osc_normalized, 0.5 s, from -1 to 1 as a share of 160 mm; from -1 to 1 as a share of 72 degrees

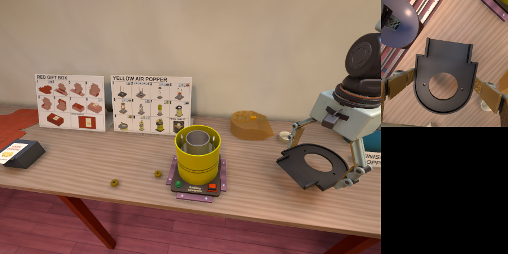R 618 19 92, 1 0 -100, 87 50 1, 158. Base. Camera 201 349 545, 77 13 -62, 14 -99 -3

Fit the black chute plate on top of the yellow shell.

[-0.040, 0.729, 0.357, -0.002, 0.003, 0.268, -0.69, 0.000, 0.000, 0.000]
